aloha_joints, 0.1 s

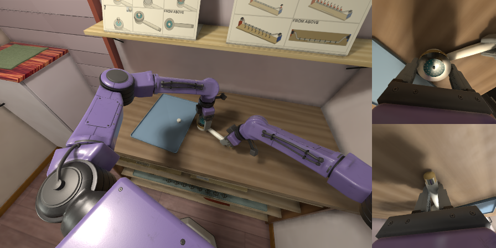R joints 90 9 69 75 -63 -53 -2, 541 94 17, 10 41 -91, -97 23 0, 22. L joints 97 41 68 83 -57 -87 -158, 572 230 44, 0 0 -100, -68 -73 0, 76. Torso joints 763. Base. Head 33 51. Camera 113 42 624, 53 34 -78, 55 -84 0
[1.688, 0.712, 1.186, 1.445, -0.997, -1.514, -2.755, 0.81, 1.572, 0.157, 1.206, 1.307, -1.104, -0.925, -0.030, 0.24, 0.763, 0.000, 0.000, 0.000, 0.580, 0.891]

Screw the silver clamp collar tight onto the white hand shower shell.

[1.686, 0.712, 1.186, 1.444, -0.998, -1.512, -2.756, 0.93, 1.570, 0.157, 1.207, 1.304, -1.102, -0.929, -0.037, 0.10, 0.763, 0.000, 0.000, 0.000, 0.579, 0.891]
